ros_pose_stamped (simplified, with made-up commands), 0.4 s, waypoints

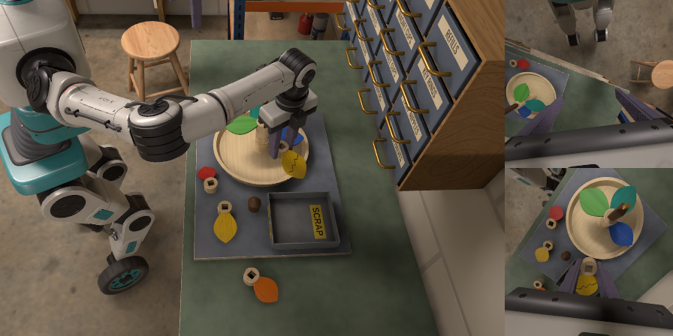R 458 -485 979, 0 0 -100, 100 4 0, 36. L 440 -28 1103, 0 0 -100, 0 100 0, 128. Camera 37 -935 1762, 34 46 -82, 84 -54 5
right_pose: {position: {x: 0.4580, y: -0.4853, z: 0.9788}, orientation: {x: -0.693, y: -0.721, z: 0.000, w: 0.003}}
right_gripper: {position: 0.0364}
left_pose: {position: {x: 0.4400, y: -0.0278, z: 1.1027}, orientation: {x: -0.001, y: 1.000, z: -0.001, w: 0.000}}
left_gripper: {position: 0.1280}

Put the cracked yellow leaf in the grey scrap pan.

right_pose: {position: {x: 0.4313, y: -0.5779, z: 0.8882}, orientation: {x: -0.529, y: -0.849, z: 0.001, w: 0.002}}
right_gripper: {position: 0.0244}
left_pose: {position: {x: 0.4401, y: -0.0278, z: 1.1026}, orientation: {x: -0.001, y: 1.000, z: 0.000, w: 0.000}}
